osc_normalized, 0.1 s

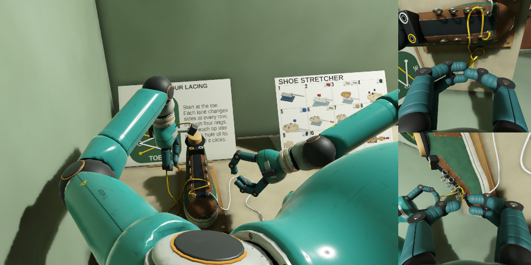R 469 -96 126, 70 51 -50, -42 -27 -87, 13, tips 0 -16 130, 12 14 131, -12 14 131. L 586 34 150, 15 -12 -98, -81 55 -19, 0, tips 0 7 130, 12 -5 131, -12 -1 131. Base. Camera -125 320 613, 79 -42 -44, -49 -87 -5

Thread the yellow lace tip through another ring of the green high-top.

[0.000, 0.000, 0.000, 0.000, 0.000, 0.000, 0.80, 0.000, 0.000, 0.000, 0.000, 0.000, 0.000, 0.000, 0.000, 0.000, -0.008, -0.026, 0.002, 0.001, -0.010, 0.160, 1.00, 0.000, 0.000, 0.000, 0.000, 0.000, 0.000, 0.000, 0.000, 0.000, 0.000, 0.000, 0.000]
